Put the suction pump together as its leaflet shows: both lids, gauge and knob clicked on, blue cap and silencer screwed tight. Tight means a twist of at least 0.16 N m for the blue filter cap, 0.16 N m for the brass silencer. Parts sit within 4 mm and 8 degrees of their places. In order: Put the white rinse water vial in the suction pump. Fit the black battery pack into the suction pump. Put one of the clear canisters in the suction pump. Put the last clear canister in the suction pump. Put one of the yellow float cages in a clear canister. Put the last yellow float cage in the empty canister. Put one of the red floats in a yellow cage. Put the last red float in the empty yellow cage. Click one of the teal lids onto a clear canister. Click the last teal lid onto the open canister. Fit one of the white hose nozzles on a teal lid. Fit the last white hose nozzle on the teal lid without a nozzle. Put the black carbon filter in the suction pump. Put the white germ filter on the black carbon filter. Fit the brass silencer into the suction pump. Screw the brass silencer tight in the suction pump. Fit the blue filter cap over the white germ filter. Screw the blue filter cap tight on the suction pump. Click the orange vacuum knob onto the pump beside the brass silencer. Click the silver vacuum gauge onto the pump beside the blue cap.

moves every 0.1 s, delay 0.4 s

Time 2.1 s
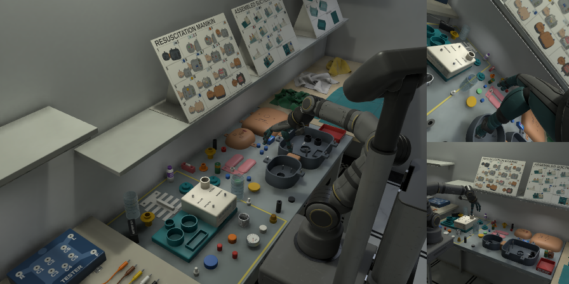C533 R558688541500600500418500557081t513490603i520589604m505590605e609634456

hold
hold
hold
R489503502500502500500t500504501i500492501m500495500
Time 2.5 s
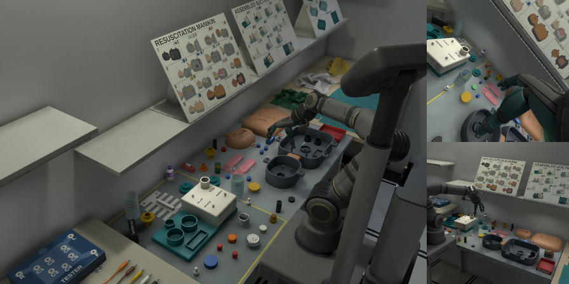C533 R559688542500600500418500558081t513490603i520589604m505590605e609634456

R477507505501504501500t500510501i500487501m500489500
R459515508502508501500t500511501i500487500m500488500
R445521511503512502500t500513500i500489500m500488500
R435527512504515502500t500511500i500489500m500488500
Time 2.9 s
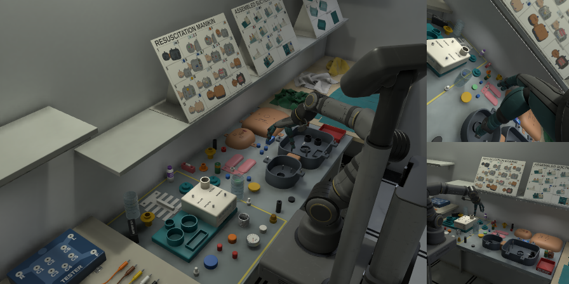C533 R558688542500600500419500558081t513490604i520587605m505589605e609634457

R431531513504515503500t500511500i500495500m500489500
R430533513504514503500t500505500i500495500m500495500
R430534513504513503500t500504500m500496500
R430534513504513503500t500503500
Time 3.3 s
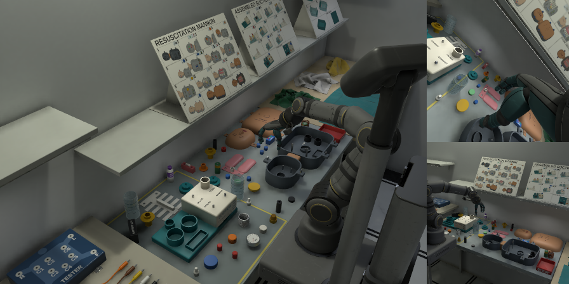C533 R544694545499600502425497567054t513505605i520570605m505573605e601630461

R430535512504513503500t501516498i499492499m500491498
R429535512504512504500t500502500i500499500m500498500
R428534511504512504500t500498500i500502500m500502500
R427532512504512504500m500504501
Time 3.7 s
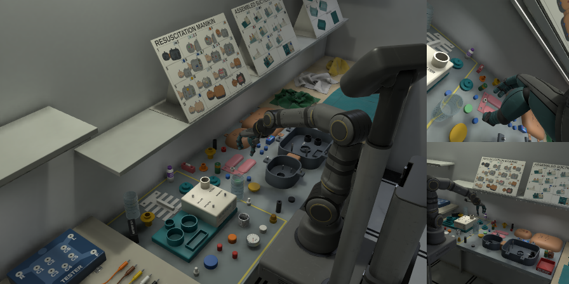C533 R522704549498600507437493577042t513512605i520566605m505566605e583627469

R427529513504512503500
R427526515504512503500
R427523516505513503500
R426520516505513503500
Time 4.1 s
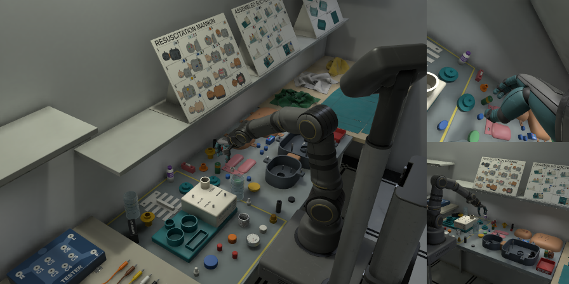C533 R500715553496599510448489585038t513515604i520565605m505565605e562631476

R425518516505514503500
R428515515504514503500
R433513514504513503500
R447509511
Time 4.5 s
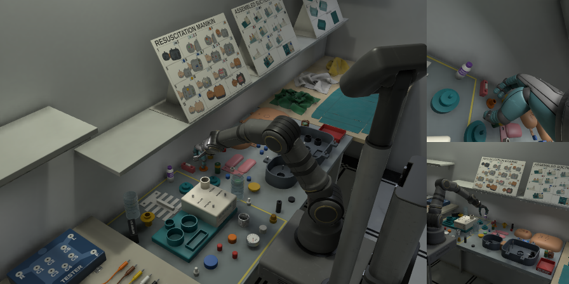C533 R478723558495599515461485591040t513513604i520566605m505566605e540643478

R462506508
R479503505
hold
hold
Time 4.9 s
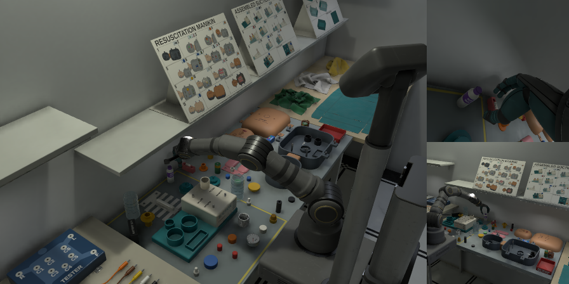C533 R456727563496598519474481595040t513513604i520566605m505566605e525662482

hold
hold
hold
hold
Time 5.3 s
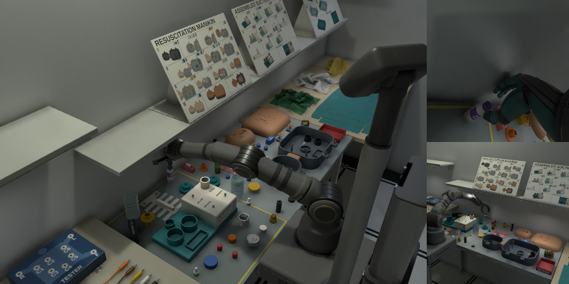C533 R451728564495598520475480595040t513513604i520566605m505566605e523668485

hold
R501499501
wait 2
R501503501500501500500
R502508502
R502514502
R502519501
R501521501
R501521500t500503500i500497500m500497500
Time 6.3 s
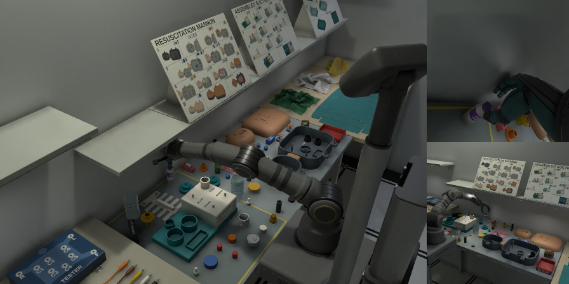C533 R451729564495598520476479595040t513513604i520566605m505566605e523669485

R500516501t500506500i500495500m500495500
R500511500m500495500
Rt500505500i500495500m500495500
R501503500t500504500i500495500m500495500
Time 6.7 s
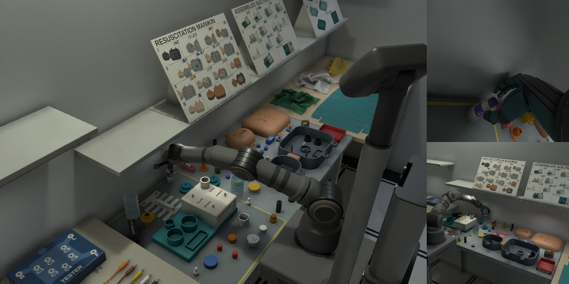C533 R451735564495598520476479595039t513514604i520565605m505565605e522672485

Rt500504500i500495500m500495500
Rt500504500i500495500m500495500
Rt499500500i500499500m500499500
Rt500505499i500498499m500498499
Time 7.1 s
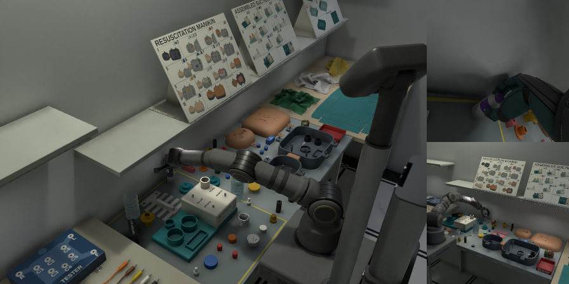C533 R451738564495598520476479595026t513520605i520559605m505558605e521673485

R500497500t501511497i499495499m500496498
R501490499t501515496i499493498m500494497
R501483495500497500500
R502479488500490500500i499492498m500493498
